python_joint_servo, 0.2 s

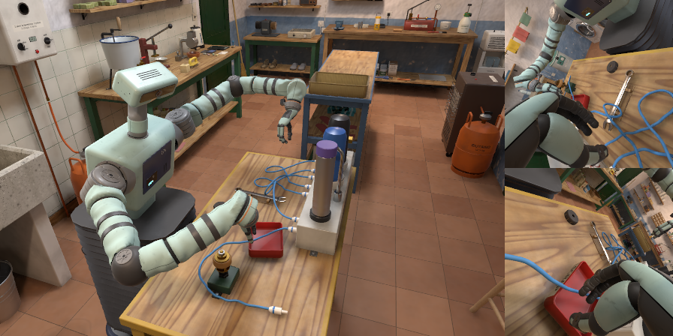R joints 70 59 -40 97 136 -93 -31, 513 -150 962, 16 5 -99, -26 97 0, 22, tips 13 22 105, 20 57 105, 5 57 105. L joints 106 87 -87 81 -68 103 50, 510 327 1061, 19 -7 -98, 35 94 0, 22, tips 13 -22 104, 20 -57 105, 5 -57 105. Torso joints 191. Base. Camera 772 -902 1662, -27 82 -50, 95 31 -2
right.servo_j([1.219, 1.036, -0.706, 1.699, 2.368, -1.631, -0.544])
right.gripper.move(0.022)
right.move_thumb(0.013, 0.022, 0.105)
right.move_index(0.020, 0.057, 0.105)
right.move_middle(0.005, 0.057, 0.105)
left.servo_j([1.846, 1.515, -1.510, 1.420, -1.180, 1.805, 0.869])
left.gripper.move(0.022)
left.move_thumb(0.013, -0.022, 0.104)
left.move_index(0.020, -0.057, 0.105)
left.move_middle(0.005, -0.057, 0.105)
torso.move(0.191)
base.move(0.000, 0.000, 0.000)

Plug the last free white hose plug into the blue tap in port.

right.servo_j([1.210, 1.081, -0.693, 1.589, 2.414, -1.676, -0.587])
right.move_thumb(0.013, 0.021, 0.104)
left.move_thumb(0.013, -0.021, 0.104)
